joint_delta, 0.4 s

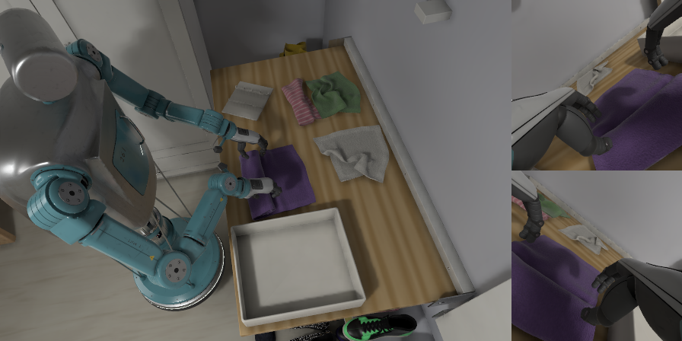R joints 36 26 -61 97 7 -65 66, 494 -89 866, 8 12 -99, 100 -1 8, 41, tips 15 19 124, 21 75 125, 4 75 125. L joints 21 15 -40 98 -2 -67 46, 488 86 865, 8 -11 -99, -100 -1 -8, 41, tips 15 -19 124, 21 -75 126, 4 -75 125. Torso joints 393. Base. Camera 465 -670 1915, 1 55 -84, 98 -18 -11

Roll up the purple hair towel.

R495505500514494491503501t500500500i500500500m500500500 L493501500513494496505501t500500500i500500500m500500500 B500500500
